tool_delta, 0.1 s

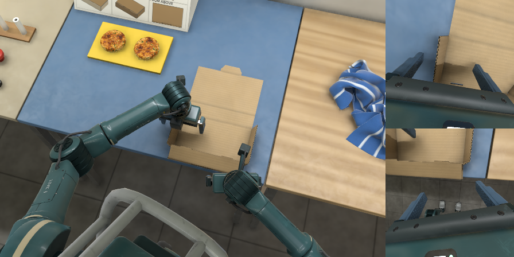R 71 1092 332, -5 93 37, 100 4 1, 108. L -64 1152 523, 3 100 6, 96 -1 -28, 110. Base. Camera 1184, -3 91 40, 100 3 0

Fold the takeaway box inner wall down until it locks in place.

R500500500 L510512508507497501500
